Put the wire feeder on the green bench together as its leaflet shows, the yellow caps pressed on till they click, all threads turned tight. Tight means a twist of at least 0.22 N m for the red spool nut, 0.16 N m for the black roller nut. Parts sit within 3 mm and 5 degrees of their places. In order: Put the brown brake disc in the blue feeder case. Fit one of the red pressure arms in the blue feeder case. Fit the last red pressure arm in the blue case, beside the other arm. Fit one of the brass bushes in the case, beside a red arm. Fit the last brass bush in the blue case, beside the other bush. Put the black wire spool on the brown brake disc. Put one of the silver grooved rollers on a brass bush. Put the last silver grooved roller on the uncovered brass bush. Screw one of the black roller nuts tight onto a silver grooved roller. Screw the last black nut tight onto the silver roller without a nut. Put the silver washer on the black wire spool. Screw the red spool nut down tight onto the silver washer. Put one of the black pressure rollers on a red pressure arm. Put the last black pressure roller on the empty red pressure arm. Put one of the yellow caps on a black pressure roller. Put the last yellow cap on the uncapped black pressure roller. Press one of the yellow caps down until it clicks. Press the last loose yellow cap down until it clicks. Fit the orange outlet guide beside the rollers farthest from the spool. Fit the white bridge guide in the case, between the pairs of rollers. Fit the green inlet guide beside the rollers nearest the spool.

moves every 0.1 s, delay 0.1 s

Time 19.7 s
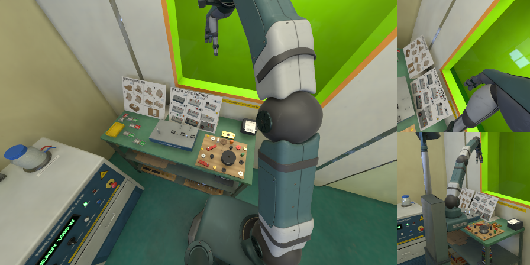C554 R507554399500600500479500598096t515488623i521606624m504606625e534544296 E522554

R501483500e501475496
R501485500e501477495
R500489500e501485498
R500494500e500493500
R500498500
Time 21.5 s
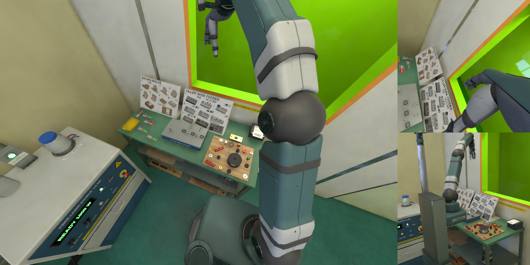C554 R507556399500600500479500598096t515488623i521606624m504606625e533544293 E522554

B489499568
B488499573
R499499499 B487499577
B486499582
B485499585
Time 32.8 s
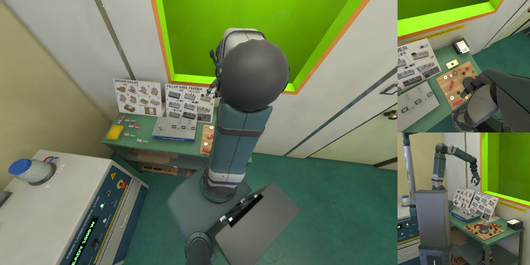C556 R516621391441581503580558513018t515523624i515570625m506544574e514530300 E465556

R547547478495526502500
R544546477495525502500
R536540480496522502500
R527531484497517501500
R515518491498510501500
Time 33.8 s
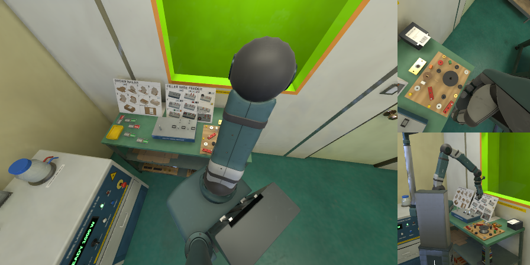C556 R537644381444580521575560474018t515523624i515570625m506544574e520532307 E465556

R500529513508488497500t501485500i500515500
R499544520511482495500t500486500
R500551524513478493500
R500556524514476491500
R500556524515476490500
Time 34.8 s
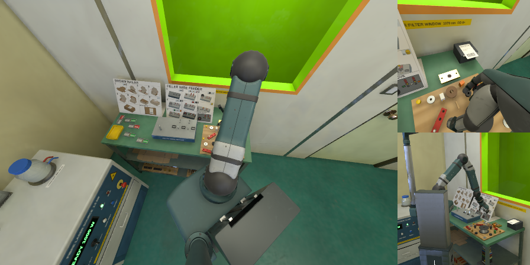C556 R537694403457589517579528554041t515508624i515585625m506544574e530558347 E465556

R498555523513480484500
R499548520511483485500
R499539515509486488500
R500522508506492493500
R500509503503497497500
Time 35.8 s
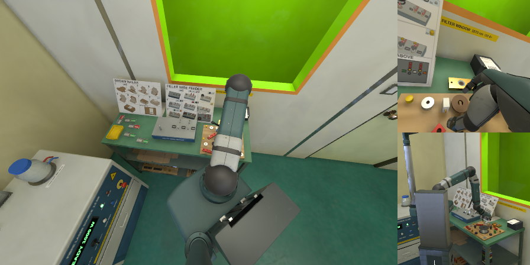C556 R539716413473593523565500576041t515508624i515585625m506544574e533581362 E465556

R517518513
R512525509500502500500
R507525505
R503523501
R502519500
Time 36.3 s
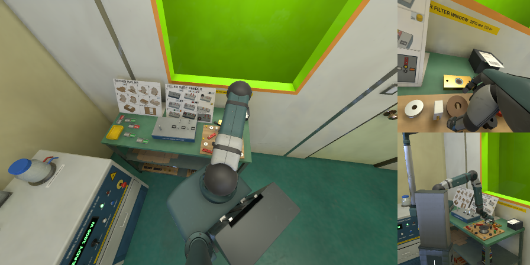C556 R544727417473593524568500574041t515508624i515585625m506544574e536593365 E465556

R501512500
hold
hold
Rt500507500i500495500
hold
hold
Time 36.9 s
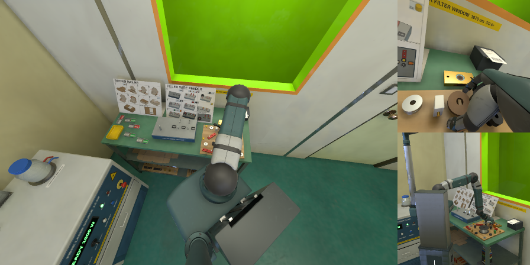C556 R544730417473593524568500574039t515509624i515584625m506544574e537595366 E465556

Ri500495500
Ri500495500
Rt500504500
Rt500499500i500495500
Ri500495500
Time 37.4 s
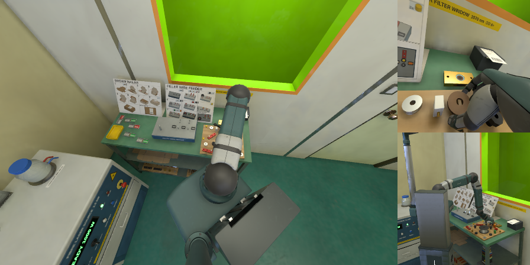C556 R544730418473593524568500574033t516513624i515579626m506544574e537595365 E465556

Ri500495500
Ri500495500
Ri500495500
Ri500494500
hold
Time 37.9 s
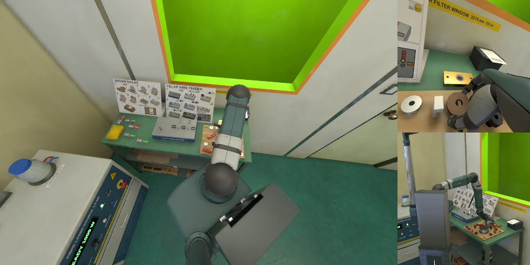C556 R545730418474593525568500574033t516512624i516576626m506544574e537595365 E465556

Ri500493499
Ri500493499
Ri500493499
Rt500504500i500497499
Rt500509500i500493499m500500497
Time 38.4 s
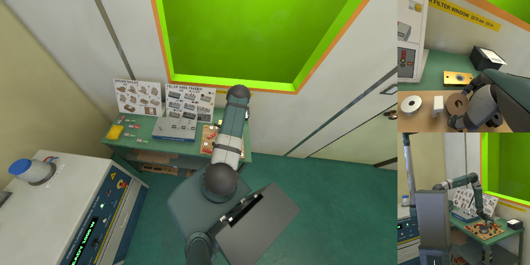C556 R545730418474593525568500574032t516511624i515573626m506544574e537595365 E465556

R499499499
R500485499m500500497
R500468500i501492499m500500497
R498454500m500500497
R493451499500499500500
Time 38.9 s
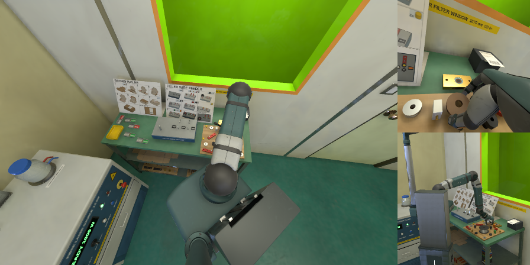C556 R544721417473593524568500574030t516513624i515573626m506544570e536585362 E465556

R479454499500496500500m500500497
R463462499500492500500
R446476498500489500500m500500497
R437489497499487500500
R432496497499485500500
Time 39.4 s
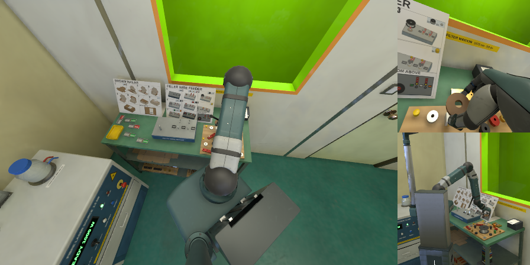C556 R531703417471593522560499580030t516513624i515572626m506544566e527571358 E465556

R431497498500485500500
R430497498500485501500
R429497497500485501500
R429497497500485501500
R430497497500485500500
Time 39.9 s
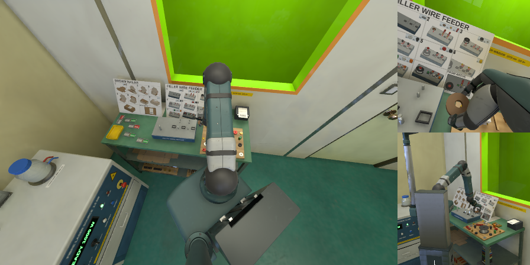C556 R494701415467593513535500594030t515513624i515572626m506544565e505568357 E465556

R430497497500485500500
R430496497500486501500
R430496496500486501500
R430497496500486501500
R430497496500487501500
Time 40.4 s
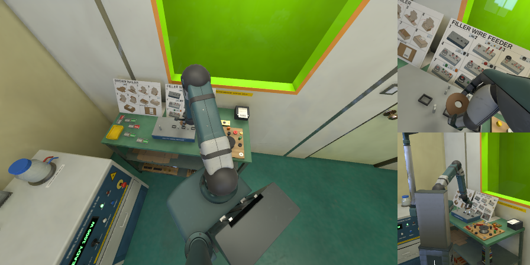C556 R463700414465593505513500599030t516513624i515572626m506544565e490568354 E465556

R430496496500487501500
R431496496500488500500
R433498496500489500500
R444503496500491501500
R460508497500494501500
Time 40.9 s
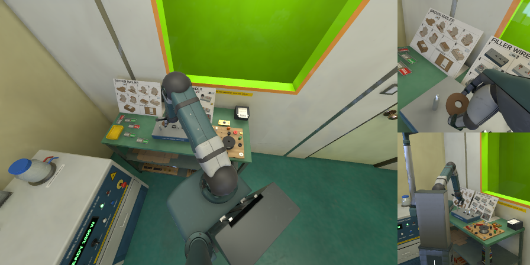C556 R426698412465594496489500599030t516513624i515572626m506544565e472574349 E465556

R479507498
R492503499
hold
hold
R501503503
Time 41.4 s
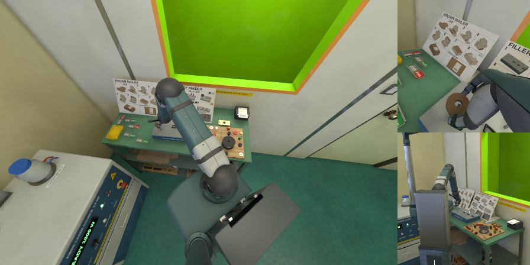C556 R418701411464593494485500599030t515513624i515572626m506544565e469577349 E465556

R503507506
R503513505
R502518502500500500500
R500524500
R500528500
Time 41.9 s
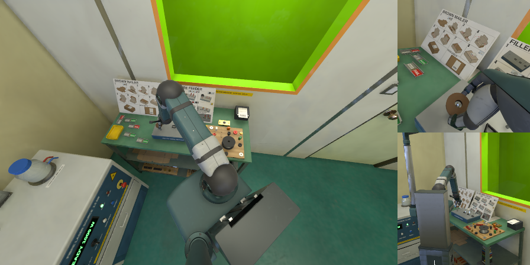C556 R418705413465593495486500599030t516513624i515572626m506544565e469581351 E465556

R500527500
R501524500
R501514500
R501505500
hold
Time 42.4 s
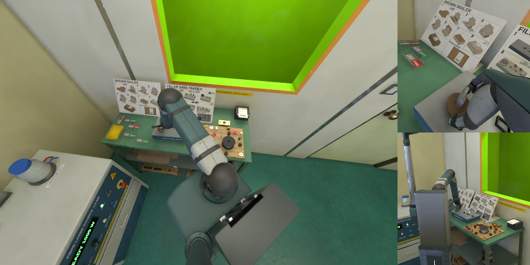C556 R419718412465593495486500599030t515513624i515572626m506544565e467591354 E465556

hold
hold
Rt499506499i500495499m500501499
Rt500502500i500498500m500500499
Rt500499500i500501500m500499500
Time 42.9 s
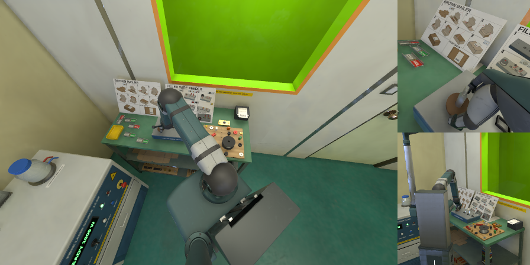C556 R419718413465593495486500599030t515513624i515573626m506544565e467591354 E465556

Rt500497500i500503500m500499501
Rt500495500i500505500
Rt500484499i500520499m500500504
Rt500482500i500523500m500500506
Rt500489500m500500506
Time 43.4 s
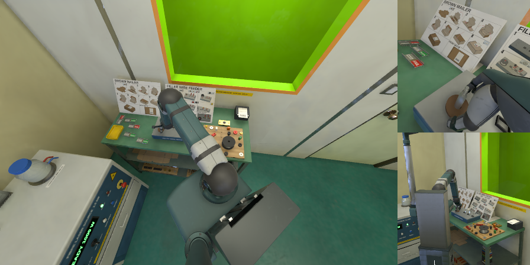C556 R419717413465593495486500599041t515506624i515581626m506543566e467591354 E465556

Rm500500505
hold
R500497500
R500484500m500501501
R503470500
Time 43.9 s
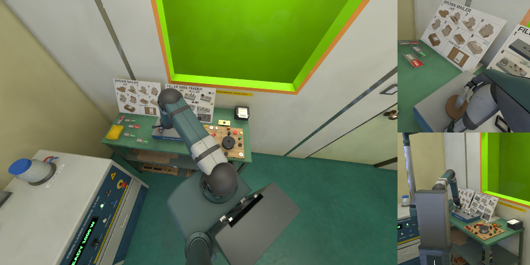C556 R419717413465593495486500599061t515495624i515599626m506543573e467589354 E465556

R516465497500503501500m500500501
R532469493500507503500
R548482490500511504500
R559495488500513505500
R565503487500515505500
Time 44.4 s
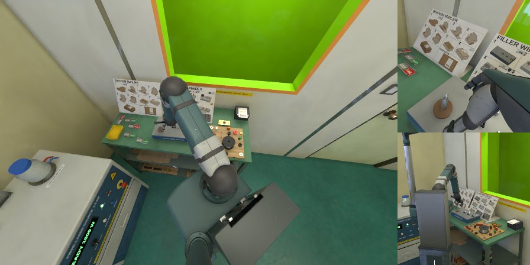C556 R433703410460592500497499600061t515495624i515599626m506543575e476574352 E465556

R567504487500516505500
R567504487501517505500
R567504487501517505500
R567504487501518505500
R567504487501519505500
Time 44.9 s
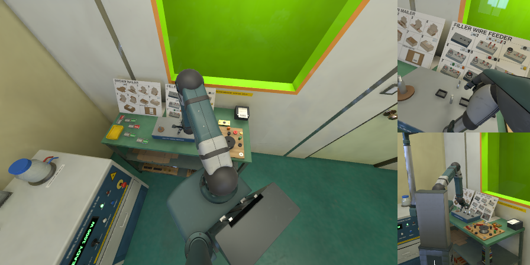C556 R466704403453587514525499597061t515495624i515599626m506543575e491573358 E465556

R568504486502519505500
R567504486502520505500
R567504487503521505500
R567505487503521505500
R564509487503520504500
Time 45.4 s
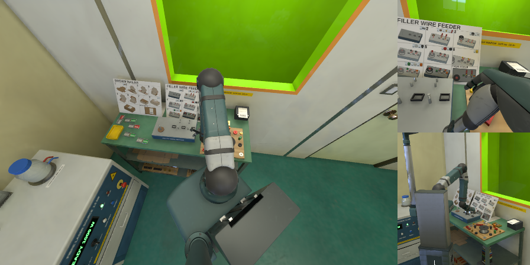C556 R499705397453582533557499582061t515495624i515599626m506543575e512577363 E465556

R556515488502518504500
R537525493502512502500
R517530498
R505522499
R502509499
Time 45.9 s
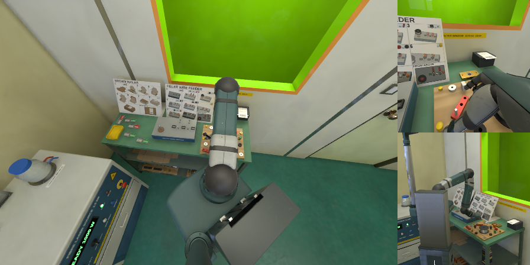C556 R518716393458579545573500568061t515495624i515599626m506543575e523591367 E465556

hold
hold
hold
hold
R506505512500502501500
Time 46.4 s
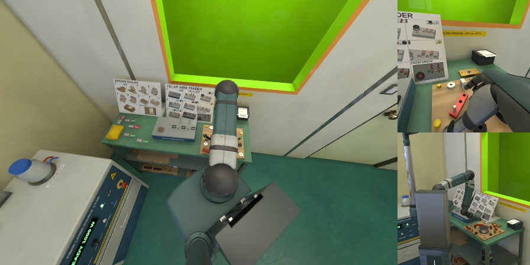C556 R518716393458579545573500568061t515495624i515599626m506543575e524591367 E465556

R512511523500503501500
R512519523
R509525515500501500500
R505526507
R502523502
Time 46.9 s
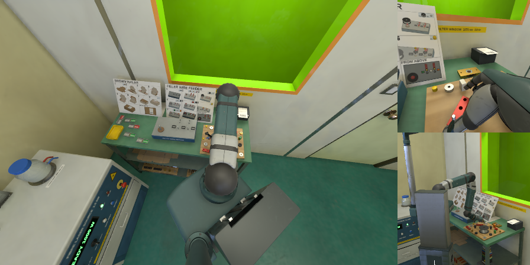C556 R522724401459578547575500566061t515495624i515599626m506543575e526597368 E465556

R501514499500500500500
R501506499
hold
hold
hold
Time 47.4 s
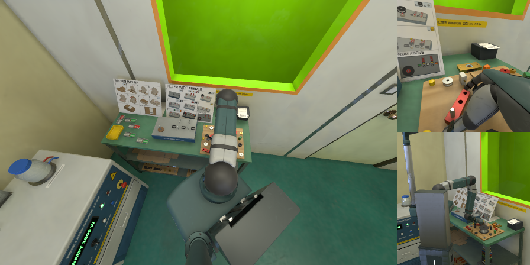C556 R523730402459578547575500566061t515495624i515599626m506543575e526604369 E465556

hold
Rt500505500i500496500
hold
Rt500505500
Rt500505500i500497500
Rt500505500i500497500
Rt500505500i500497500
Rt499502500i500501500
Rt499505501i500496501m500500498
Rt500507501i501494501m500500497
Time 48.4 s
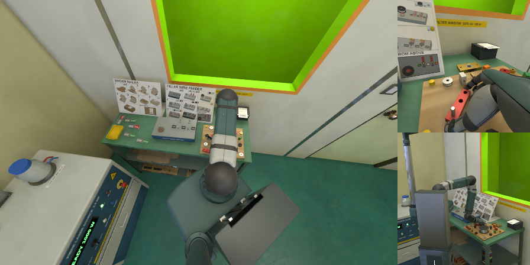C556 R523730402459578547575500566052t516501624i515594626m506543574e526604369 E465556

Rm500500497
R500500501495495495500m500500497
R499500504487486487500i500495500m500500497
R498500505484479481500t498506500m500500497
R497500504484476480500m500500497
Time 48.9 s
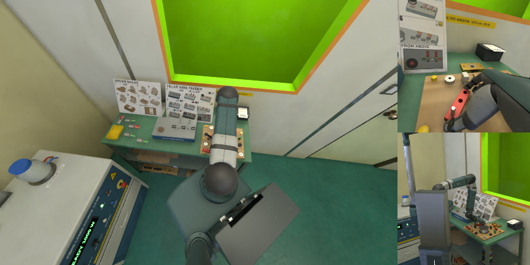C556 R523730402466589529564499577051t519502625i515593626m506543569e526597369 E465556

R497500503487475481500
R497500503490475481500t494506500m500500497
R497501502493480486500t494507500i501493501
R498501501496489493500
R497494500499496498500t493507500m500501499
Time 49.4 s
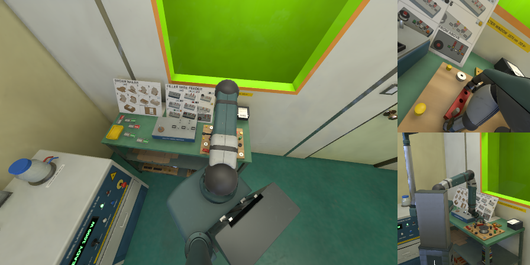C556 R523730402485599505535500594050t518503625i515593626m506543566e524591367 E465556

R495480501
R482471507501497501500t500506500m500501499
R463470515501494502500
R449474520501491503500t503506501i500492501
R443475522501491503500
